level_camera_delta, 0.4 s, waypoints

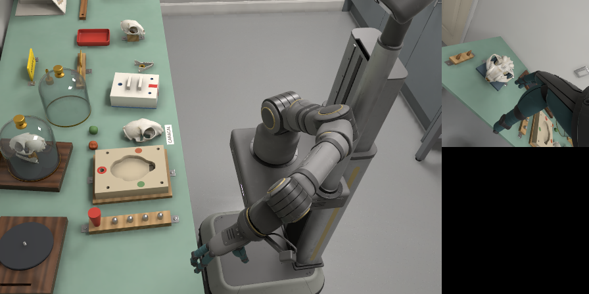R 66 833 419, -1 100 2, -98 0 -19, 81, tips 13 -10 103, 20 89 104, 5 90 105. Base. Camera 1079, 6 75 66, 100 -8 0

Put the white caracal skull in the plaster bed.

R458412612531466501500 B500500500
